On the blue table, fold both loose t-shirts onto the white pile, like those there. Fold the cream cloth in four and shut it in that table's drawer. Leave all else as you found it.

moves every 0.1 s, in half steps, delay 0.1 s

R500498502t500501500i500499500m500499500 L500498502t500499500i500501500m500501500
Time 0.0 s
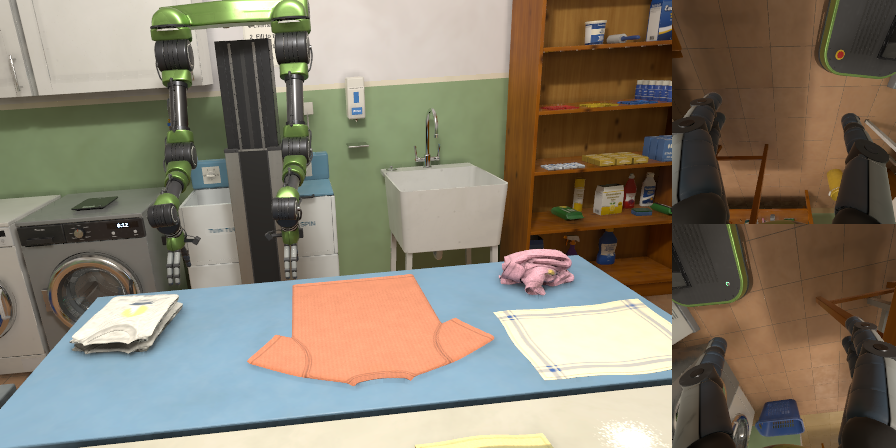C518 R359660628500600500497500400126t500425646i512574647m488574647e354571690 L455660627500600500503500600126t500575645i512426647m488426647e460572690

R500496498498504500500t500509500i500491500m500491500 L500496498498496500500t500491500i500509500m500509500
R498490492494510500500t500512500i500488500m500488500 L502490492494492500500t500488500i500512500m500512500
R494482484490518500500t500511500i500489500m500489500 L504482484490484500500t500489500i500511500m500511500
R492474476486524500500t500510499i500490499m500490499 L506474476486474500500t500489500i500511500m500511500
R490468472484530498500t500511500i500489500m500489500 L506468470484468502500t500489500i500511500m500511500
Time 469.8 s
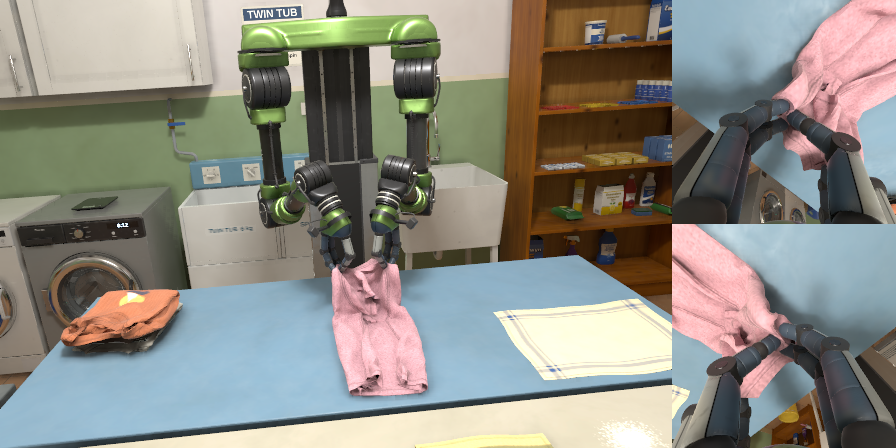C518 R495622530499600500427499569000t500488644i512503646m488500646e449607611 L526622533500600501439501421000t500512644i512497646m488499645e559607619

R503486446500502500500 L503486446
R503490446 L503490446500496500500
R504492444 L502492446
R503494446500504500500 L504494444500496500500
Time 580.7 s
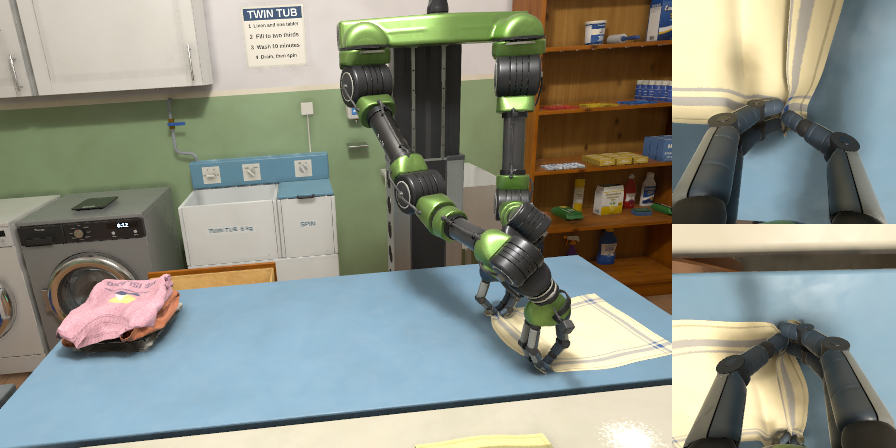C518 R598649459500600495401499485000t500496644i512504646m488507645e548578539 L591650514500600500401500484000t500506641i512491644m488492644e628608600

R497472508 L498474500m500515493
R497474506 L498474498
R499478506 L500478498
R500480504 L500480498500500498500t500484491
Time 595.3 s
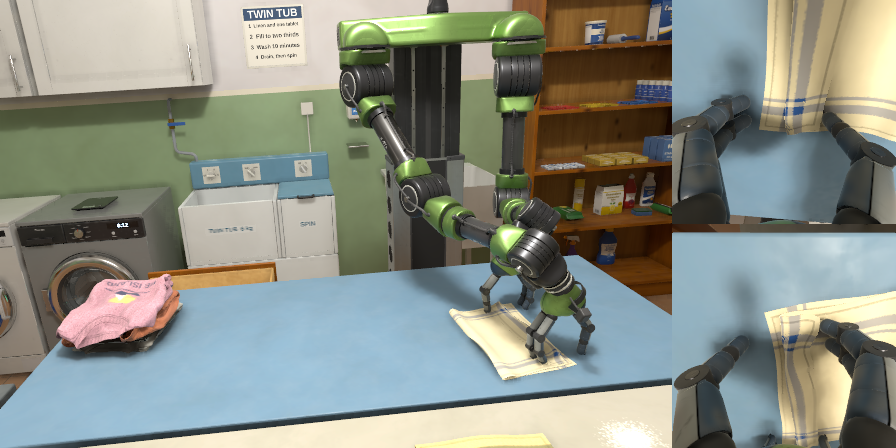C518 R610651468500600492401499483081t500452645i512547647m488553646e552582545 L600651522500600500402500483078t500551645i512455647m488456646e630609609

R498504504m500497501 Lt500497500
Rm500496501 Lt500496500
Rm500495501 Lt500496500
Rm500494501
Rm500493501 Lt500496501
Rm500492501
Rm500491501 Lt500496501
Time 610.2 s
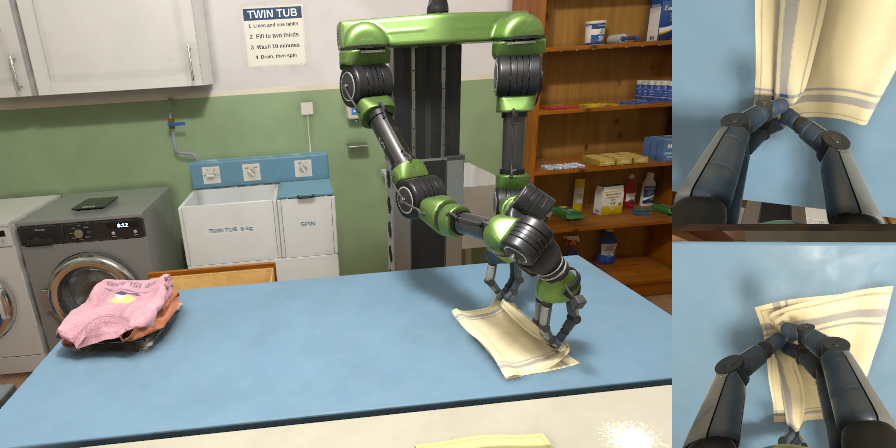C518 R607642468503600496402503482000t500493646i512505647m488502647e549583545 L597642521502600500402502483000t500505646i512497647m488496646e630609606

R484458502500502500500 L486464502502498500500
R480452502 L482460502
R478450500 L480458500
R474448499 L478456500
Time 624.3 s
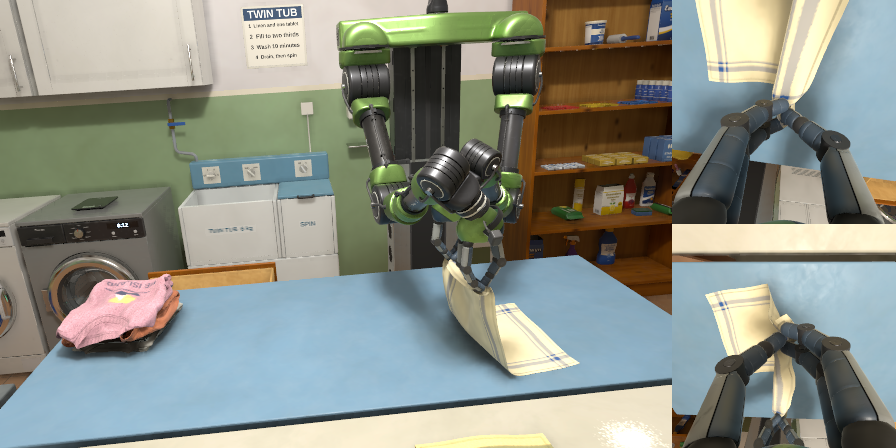C518 R565606464503600497402503482000t500493646i512505647m488502647e532585541 L563613518502600500402502483000t500505646i512497647m488496646e615603585

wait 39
R496504502 L496502502
R488510501 L490508503
R480522498 L480514502500500498500
R476530497498500500500 L476520501
R484530498 L482522500
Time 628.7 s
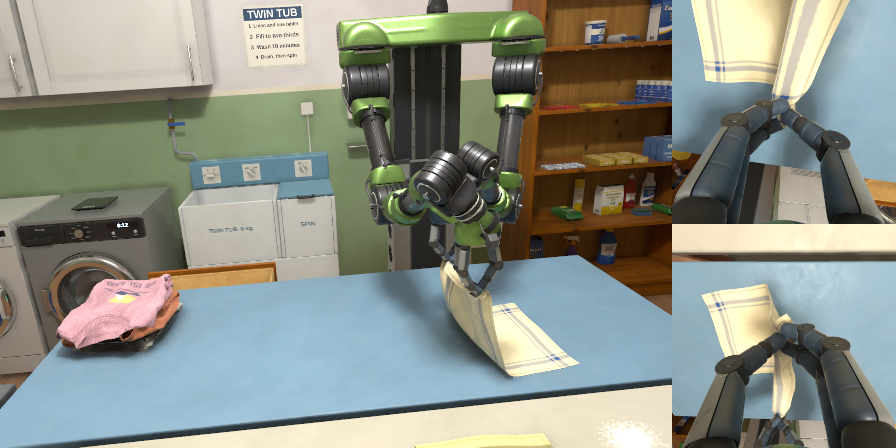C518 R563609464503600497402503482000t500493646i512505647m488502647e531586542 L561615518503600500402503483000t500505646i512497647m488496646e614603585

R500526500 L492522501
R522516502 L510516503
R540508504 L524508505
R550502505 L532502505
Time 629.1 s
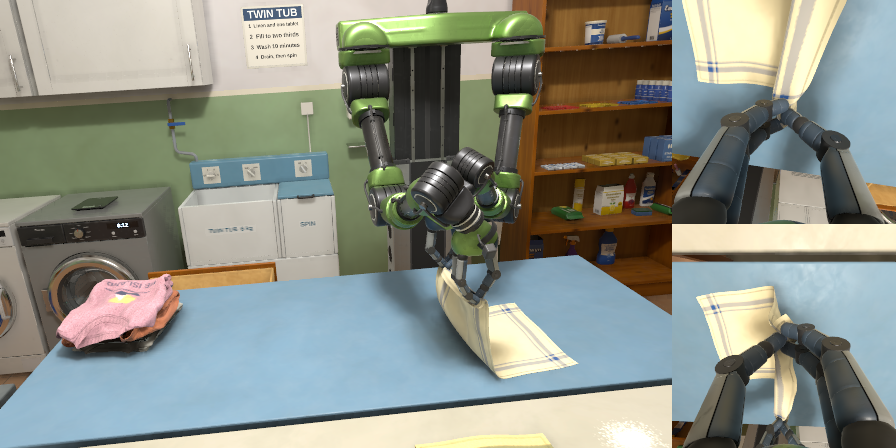C518 R565613463504600496402503482000t500493646i512505647m488502647e531587543 L561618518503600500402503483000t500505646i512497647m488496646e615604586

R554500506 L536500506
R554500506 L536502506
R554502506 L538504506
R554504506 L538506506
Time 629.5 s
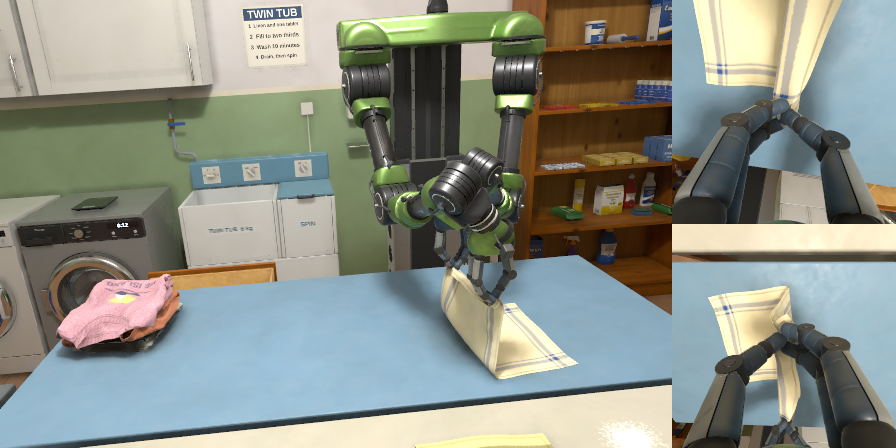C518 R573613464503600496402503482000t500493646i512505647m488502647e535586543 L567618519503600500402503483000t500505646i512497647m488496646e618605588

R552508506 L540508506
R551512508 L540512506
R549516507 L540514506
R549518507 L540516506
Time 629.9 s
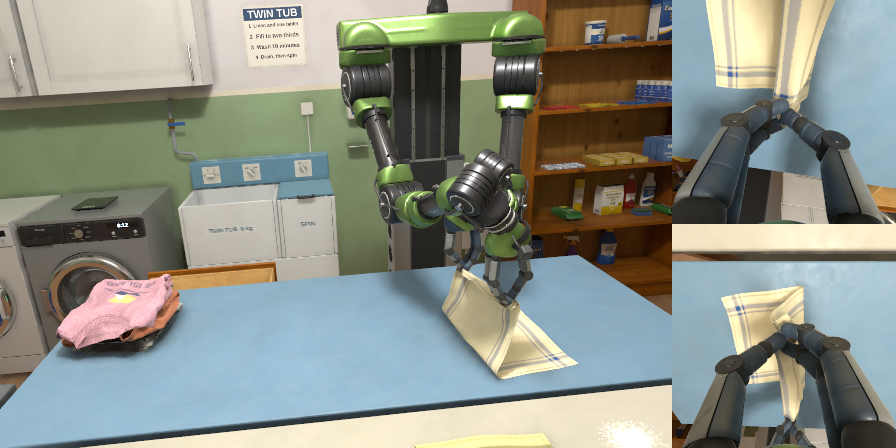C518 R581615465503600496402503482000t500493645i512505647m488502647e539586543 L573620519503600500402503483000t500505646i512497647m488496646e620606590

R548520507 L540518506
R547522507 L540520506
R546524507 L540520506
R544528507 L537524508
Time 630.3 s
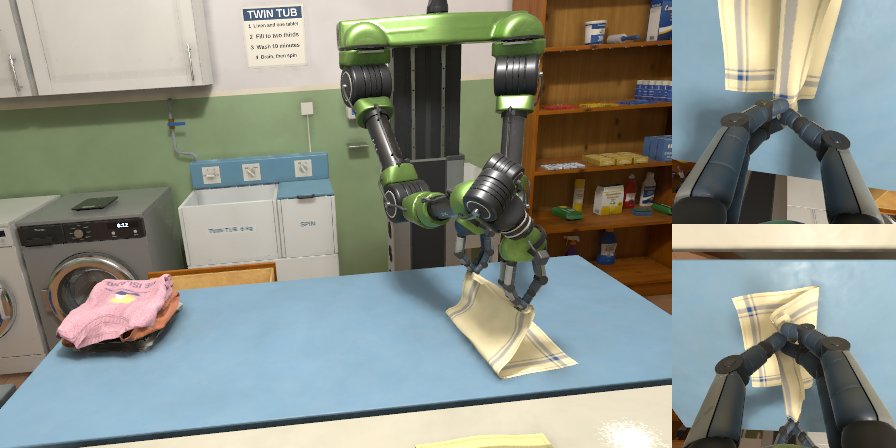C518 R589619466503600496402503482000t500493645i512505647m488502647e542585544 L579623520503600500402503483000t500505646i512497647m488496646e623607594

R542530507 L537526508
R540534506 L535530508
R538534504 L534532506
R536536504 L530532505
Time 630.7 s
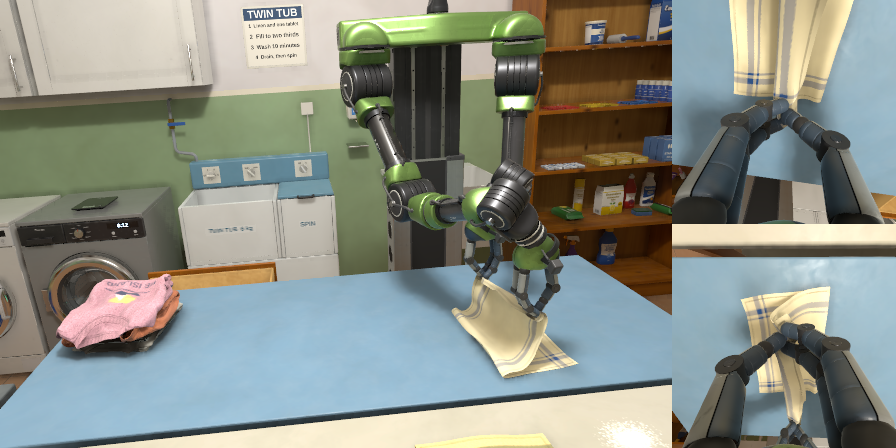C518 R596624466503600496402503482000t500493645i512505647m488502647e545585544 L585628521503600500402503483000t500505646i512497647m488496646e626608598

R534538504 L528534505
R532540503 L525534507
R530542505 L523536507
R526544503 L523538507
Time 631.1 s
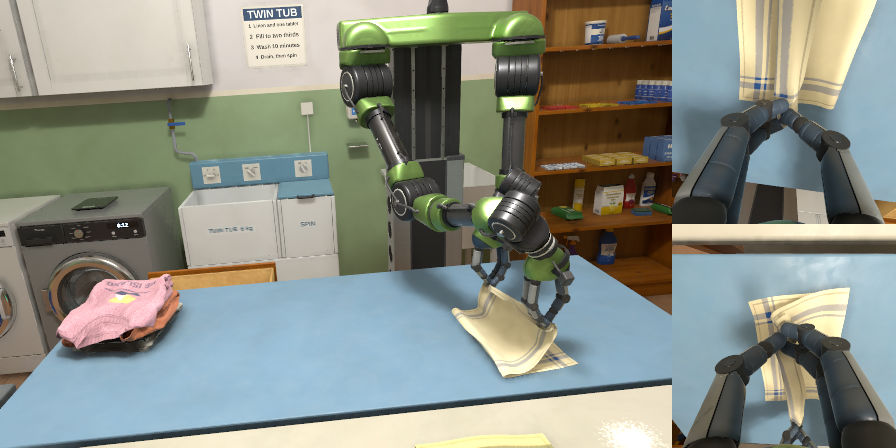C518 R601631467503600496402503482000t500493645i512505647m488502647e547584545 L590633521503600500402503483000t500505646i512497647m488496646e628608601

R524546503 L521538506
R520546502 L517540506
R518546504 L515540506
R514542504 L511538505
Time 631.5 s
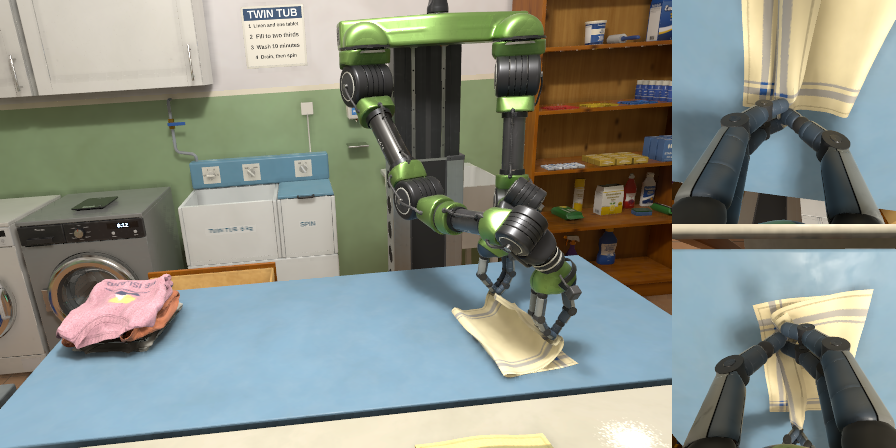C518 R604639467503600496402503482000t500493645i512505647m488502647e548583545 L593640521503600500402503483000t500505646i512497647m488496646e629609604

R510536503 L510532505
R506526501 L506524503
R504520500 L504518502
L502512502
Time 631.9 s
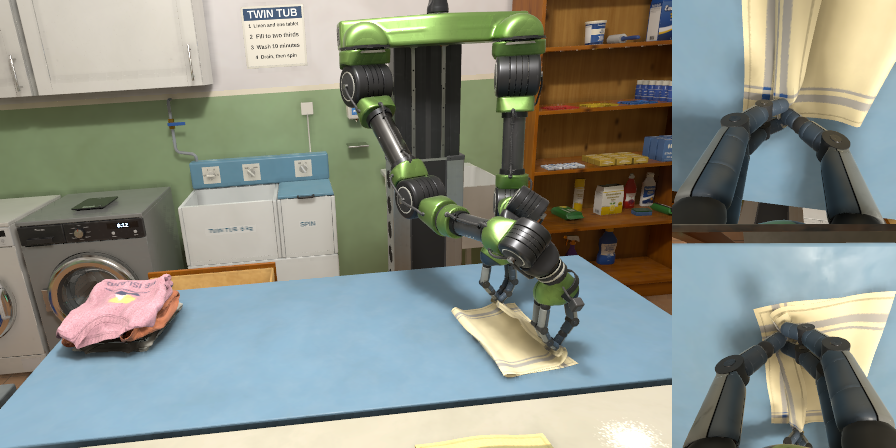C518 R606644467503600496402503482000t500493645i512505647m488502647e549583544 L594644521503600500402503483000t500505646i512497647m488496646e629609606

hold
hold
R500498502 L498500504
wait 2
R498506500 L498506504
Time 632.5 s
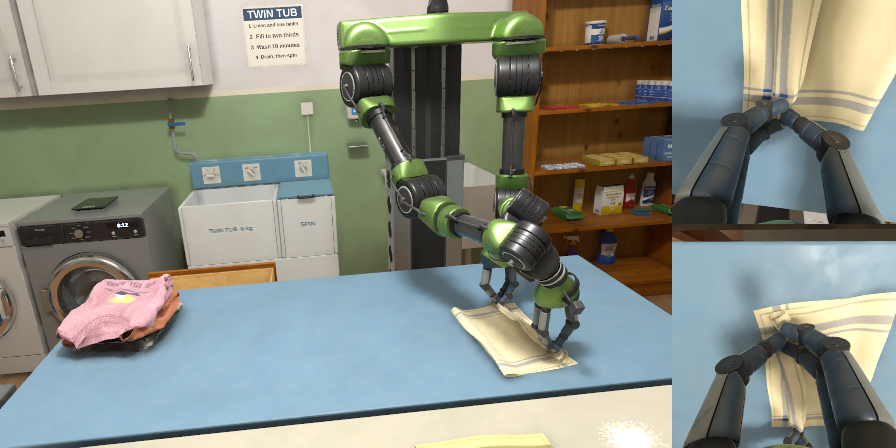C518 R606645467503600496402503482000t500493645i512505647m488502647e549583544 L595645522503600500402503483000t500505646i512497647m488496646e629609606

R496512500500502500500 L496514504
R494518499 L496520504
R492520499 L496522504
R494514499
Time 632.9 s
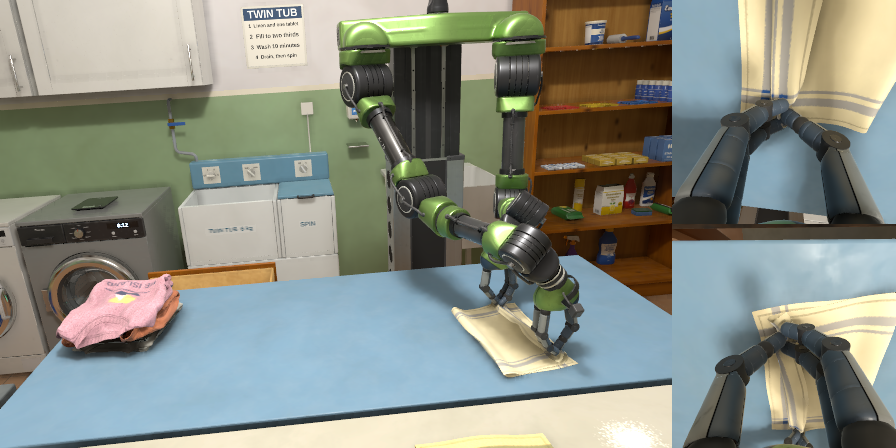C518 R606647467503600496402503483000t500493645i512505647m488502647e549582544 L594647522503600500402503483000t500505646i512497647m488496646e629609607

L498508504
hold
hold
hold
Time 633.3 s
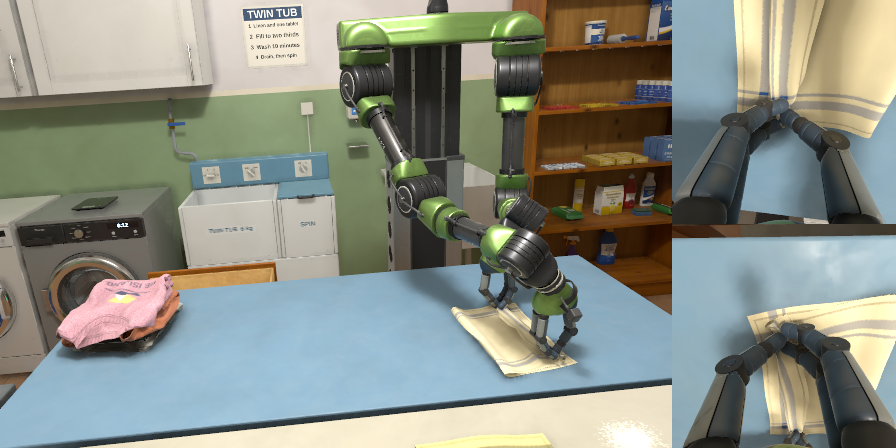C518 R605649467503600496401503483000t500493645i512505647m488502647e549582544 L594649522503600500402503483000t500504645i512496647m488496647e630609607

L498502504
hold
R500500500t500523486i500482490m500483490 L500502504t500477485i500519489m500516490
R502500500500500498500t500505495i500499497m500501497 L504504504502500498500t500496495i500501496m500500497
R504500500t500483500i500519500m500521500 L506504503t500519500i500483500m500486500
R506500501500500496500t500480500i500525500m500527500 L508502503t500526501i500477500m500480501
R506498501t500472501i500527500m500529500 L508500503500500498500t500530501i500474500m500473501
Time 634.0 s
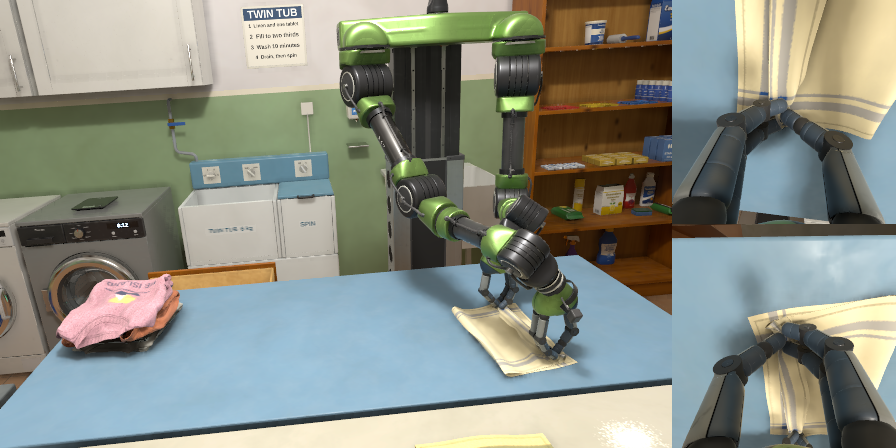C518 R606649467504600496402504483006t500488644i512512646m488511646e549582543 L595649522504600501402504483004t500511644i512490646m488490645e630609607

R506498503500500496500t500484500i500515500m500516500 L508498503500500496500t500517501i500482500m500482501
R508498505t500492500i500505500 L508498503t500506500i500491500m500491500
R508498505500500496500 L506498503500500496500i500498500
R508498503500500496500m500499500 L508498501
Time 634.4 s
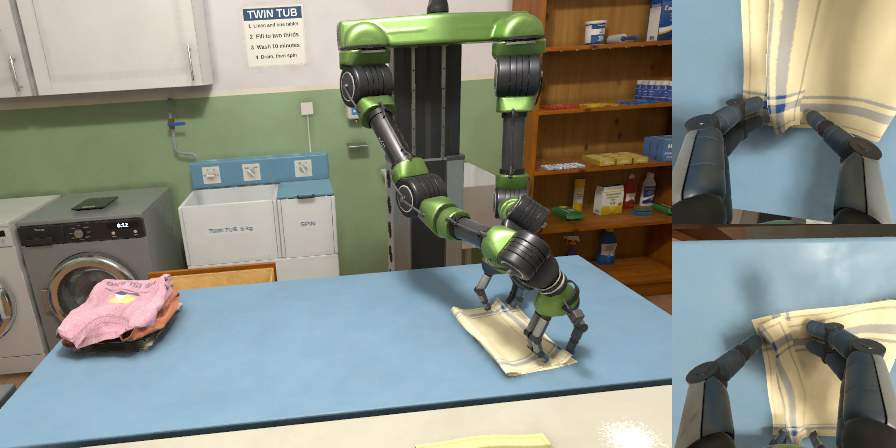C518 R607649467506600497402505483047t500467645i512532646m488531646e550582543 L596649522505600501402505483047t500533646i512469647m488469647e630609607

R508496503499500494500 L508498501500500496500
R508496503 L508498501
R508498503500500496500 L508498503500500496500
R508498503500500496500 L508498503
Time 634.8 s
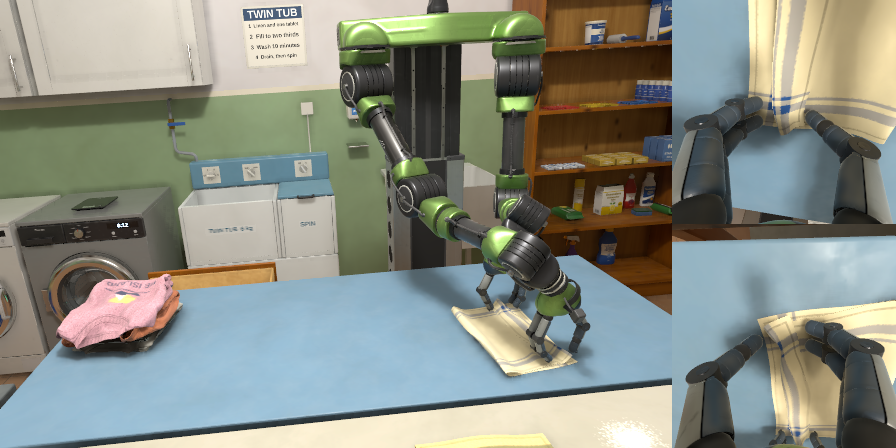C518 R609649467509600496402508483046t500467645i512531646m488531646e550582543 L598649522507600502402507483046t500533646i512469646m488469647e630609607

R508498503500500496500 L508498503500500496500
R508498503500498496500 L508498503
R506498503500498496500 L508498503500500496500
R510496503500500496500 L512498503
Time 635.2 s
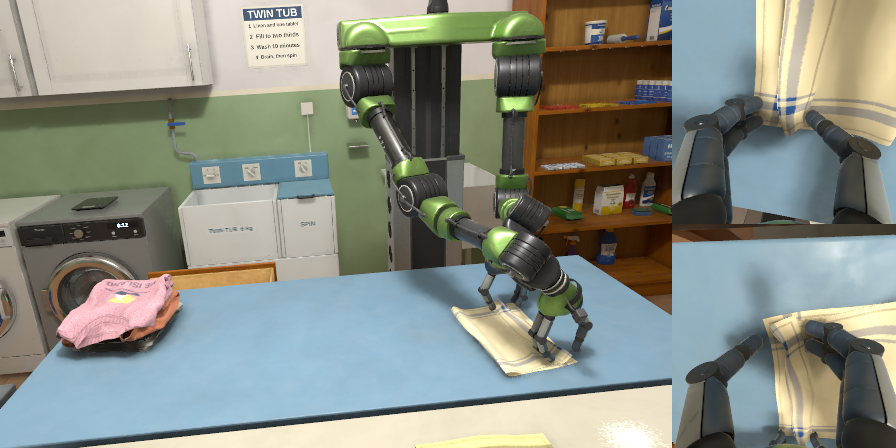C518 R610649467511599497402510483046t500467645i512531646m488531646e550581543 L599649522509600502402509483046t500533646i512469646m488469647e630609607

R516498504 L518498504
R521498506 L522498504
R524498505 L526498505
R524498505 L528500503
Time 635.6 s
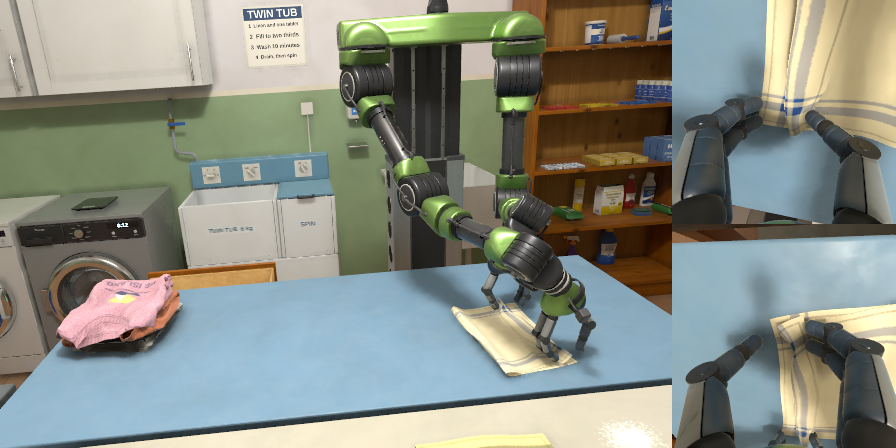C518 R613649467512599497402511483046t500467645i512531646m488531646e551580542 L602649523510600502402510483046t500533646i512469646m488469647e630609608

R526498505 L530500503
R526498505 L530500505
R524498505 L528498505
R524498505 L528498505
